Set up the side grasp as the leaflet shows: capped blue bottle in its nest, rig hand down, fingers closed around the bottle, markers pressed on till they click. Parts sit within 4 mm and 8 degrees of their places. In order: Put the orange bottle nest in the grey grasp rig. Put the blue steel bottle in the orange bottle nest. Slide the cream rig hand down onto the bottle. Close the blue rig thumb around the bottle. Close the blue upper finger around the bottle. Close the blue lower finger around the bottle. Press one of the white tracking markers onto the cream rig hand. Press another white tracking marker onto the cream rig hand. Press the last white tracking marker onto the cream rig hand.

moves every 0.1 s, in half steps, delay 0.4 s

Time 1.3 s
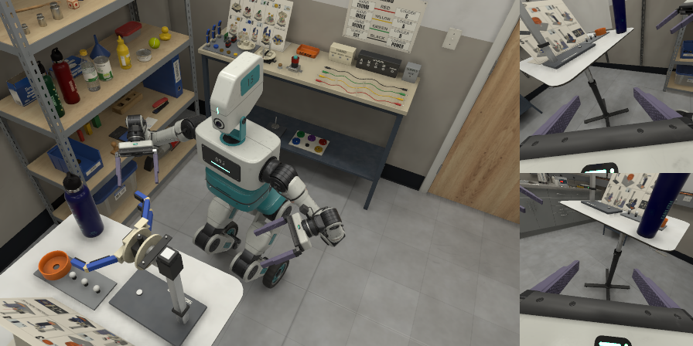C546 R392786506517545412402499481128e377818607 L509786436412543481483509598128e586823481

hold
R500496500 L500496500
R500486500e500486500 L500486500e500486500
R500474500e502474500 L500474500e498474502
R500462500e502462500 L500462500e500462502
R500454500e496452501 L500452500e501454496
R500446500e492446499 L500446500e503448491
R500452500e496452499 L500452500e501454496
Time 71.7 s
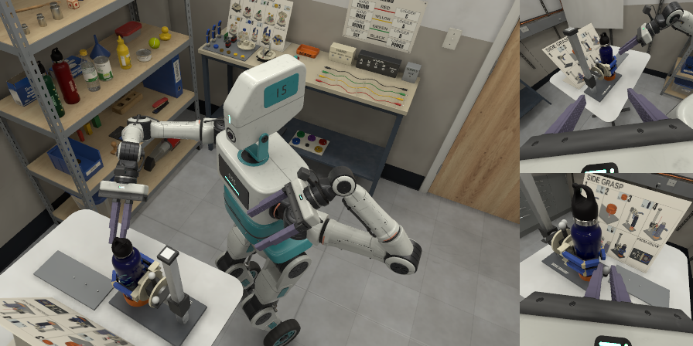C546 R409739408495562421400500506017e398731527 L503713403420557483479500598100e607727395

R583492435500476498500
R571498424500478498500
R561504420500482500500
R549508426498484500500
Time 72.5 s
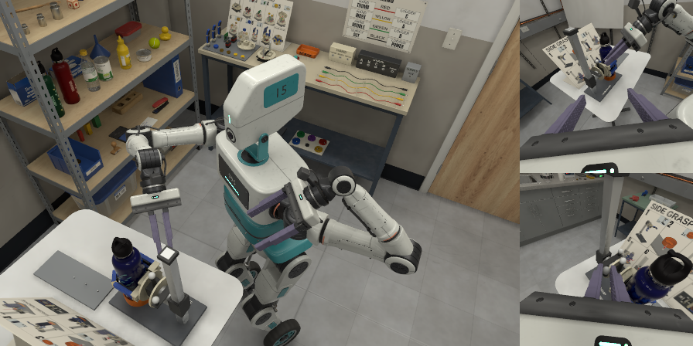C546 R447731390524563426405500470017e405725501 L503713403420557483479500598100e607727396

R500500500
hold
R500502500
R498510500
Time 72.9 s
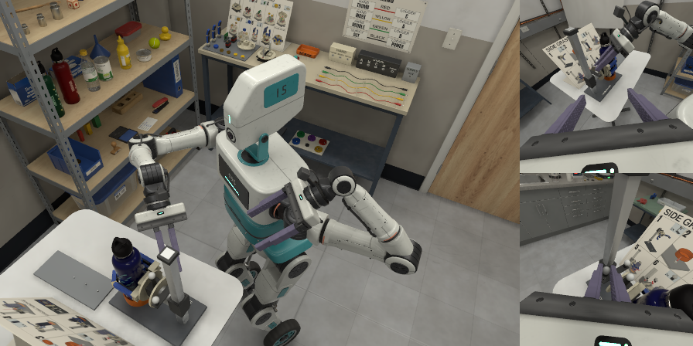C546 R452734381527562426406500465017e409726493 L503713403420557483479500598100e607727396

R500520502
R500522502
R500520500
R500514500
R500510500
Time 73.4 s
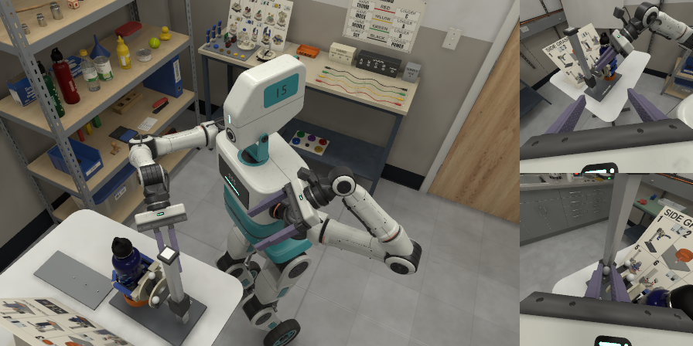C546 R452734381528562426406500465017e409727493 L503713403420557483479500598100e607727395

R500508500
R500508500
hold
hold
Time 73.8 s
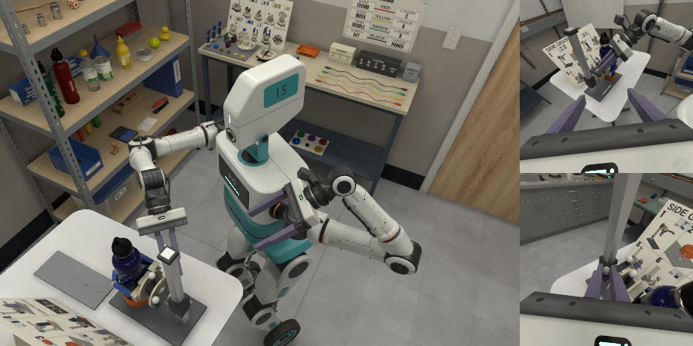C546 R452738381528562426406500465017e408729494 L503713403420557483479500598100e607727395

hold
R500506500
R500510500
R500514500
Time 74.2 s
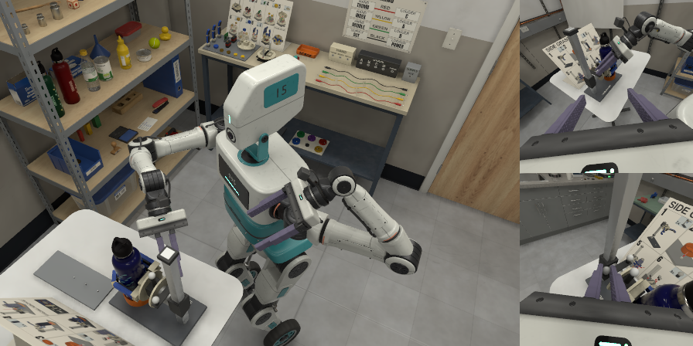C546 R452740381528562426406500465017e408730494 L503713403420557483479500598100e607727395

R500516500
R500520500
R500524500
R500518500
R500510500
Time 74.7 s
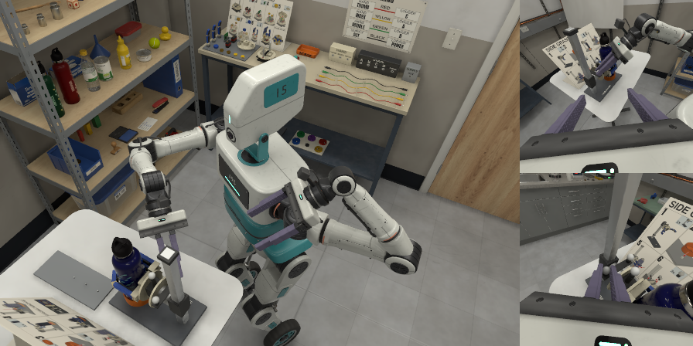C546 R452741381528561426406500465017e408731494 L503712403420557483479500598100e607727395

R500504500
R500498500
R500496500
hold
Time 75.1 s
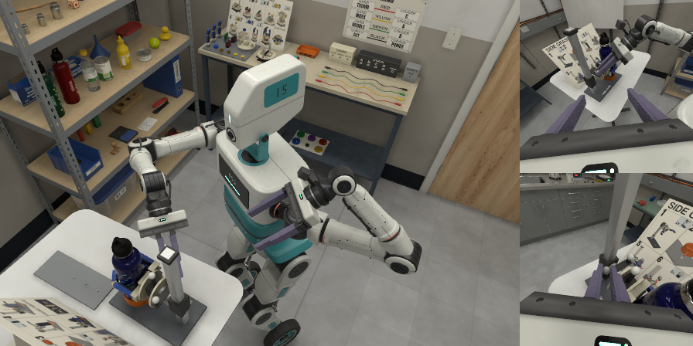C546 R452741381528560425406499465017e407731495 L504713403420557483479500598100e607727395

hold
R500498500
R500498500498500500511
hold
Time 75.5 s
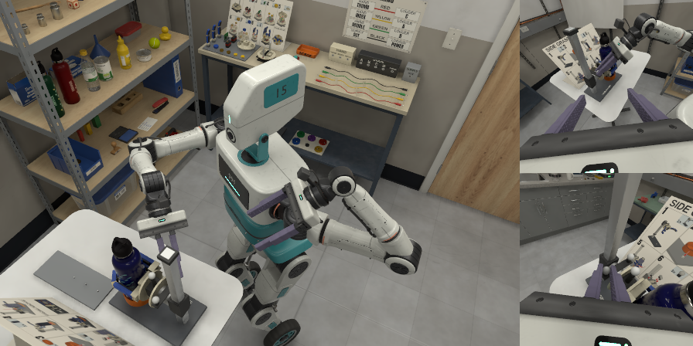C546 R452741381528562426406500465017e408730494 L503713403420557483479500598100e607727395

R498498500500500500500
hold
hold
R500502502
R499502504
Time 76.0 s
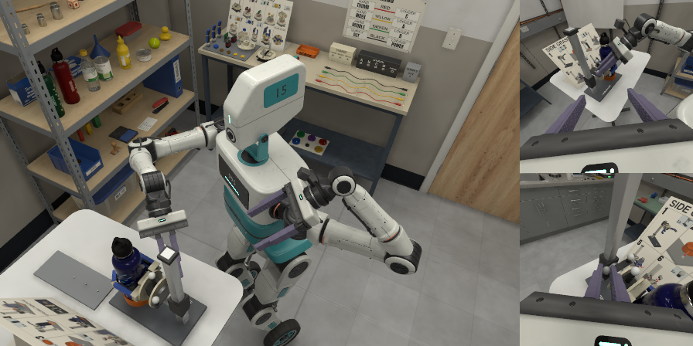C546 R452741381528561426406500465017e408731494 L503712403420557483479500598100e607727396

R494492515
R488478528
R481464545
R479456558
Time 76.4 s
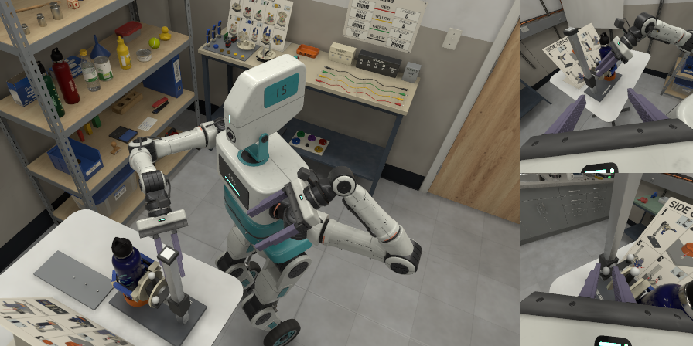C546 R452740381528561426406500465028e408730494 L503713403420557483479500598100e607727396

R470454571
R465454578502500500540
R462458583502500500540
R460460583500498500540
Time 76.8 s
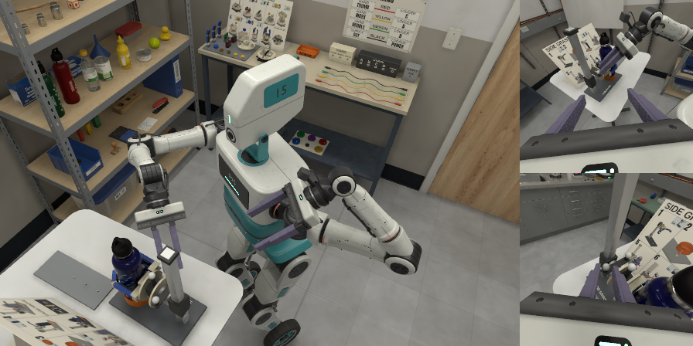C546 R450736387528561426406500465028e406729499 L503713403420557483479500598100e607727395

R460462583500498500540
R460464583502500500540
R463466578
R469470572
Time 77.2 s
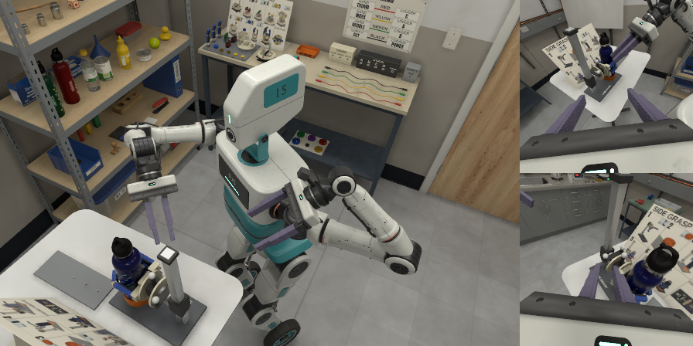C546 R443726403527562426406500465039e401726512 L503713403420557483479500598100e607727395

R476478552
R483486535
R492494515
R497498505500500500500
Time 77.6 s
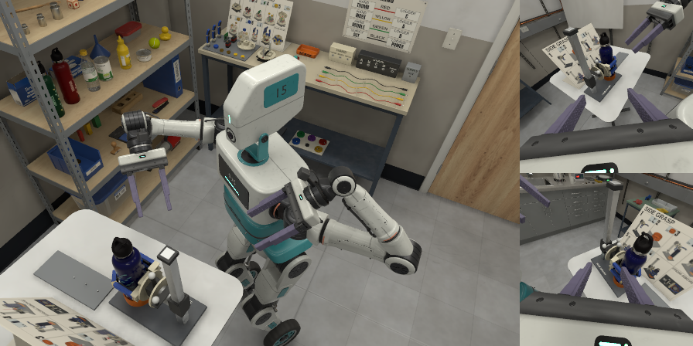C546 R434718421527561426406500465068e398726526 L503712403420557483479500598100e607727395

hold
hold
hold
hold
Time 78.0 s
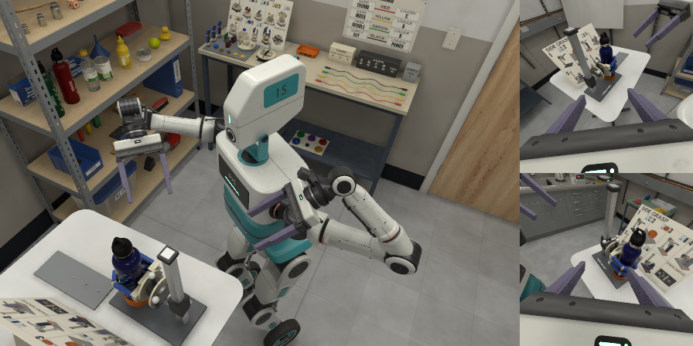C546 R430715430527562426406500465100e398725532 L503713403420557483479500598100e607727395

hold
hold
hold
hold
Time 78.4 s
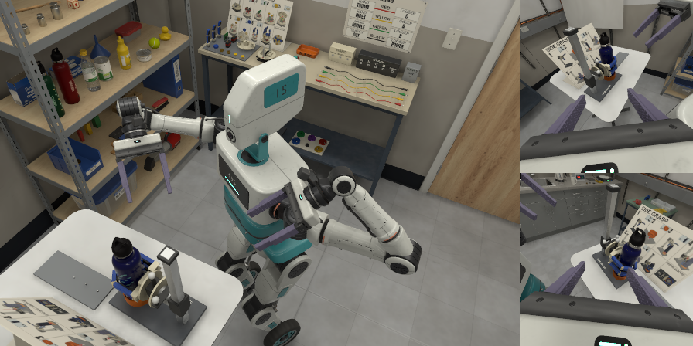C546 R430715430527561426406500465100e398725532 L503713403420557483479500598100e607727395

hold
hold
hold
hold
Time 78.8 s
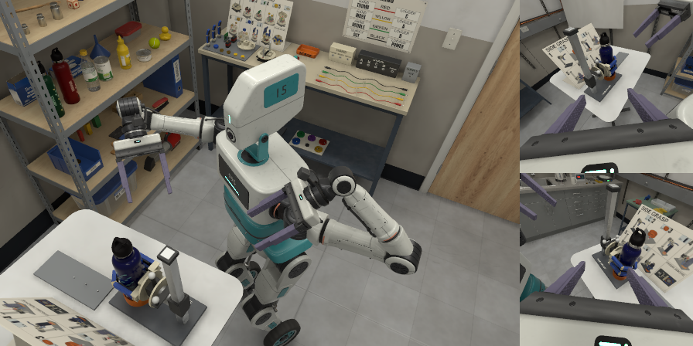C546 R430715430527562426406500465100e398725532 L503713403420557483479500598100e607727396

done
